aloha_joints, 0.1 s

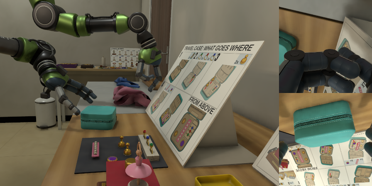R joints -62 -2 80 -53 -100 -3, 414 19 868, 77 1 -64, 5 100 8, 114, tips 0 -66 146, 12 65 147, -12 65 147. L joints -3 17 77 -1 -65 -156, 598 164 907, -17 -24 -96, 93 28 -23, 0, tips 0 28 145, 12 22 98, -12 22 97. Torso joints 762. Base. Camera 633 -632 1040, -6 98 -20, 100 7 3
[-0.046, 0.292, 1.336, -0.013, -1.136, -2.719, 0.00, 0.000, 0.028, 0.145, 0.012, 0.022, 0.098, -0.012, 0.022, 0.097, -1.079, -0.040, 1.393, -0.925, -1.742, -0.051, 0.90, 0.000, -0.066, 0.146, 0.012, 0.065, 0.147, -0.012, 0.065, 0.147, 0.762, 0.000, 0.000, 0.000]

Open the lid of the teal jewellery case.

[-0.046, 0.292, 1.337, -0.014, -1.136, -2.719, 0.00, 0.000, 0.027, 0.146, 0.012, 0.022, 0.098, -0.012, 0.022, 0.098, -1.032, 0.008, 1.293, -0.931, -1.680, -0.033, 0.90, 0.000, -0.066, 0.145, 0.012, 0.066, 0.147, -0.012, 0.065, 0.147, 0.762, 0.000, 0.000, 0.000]
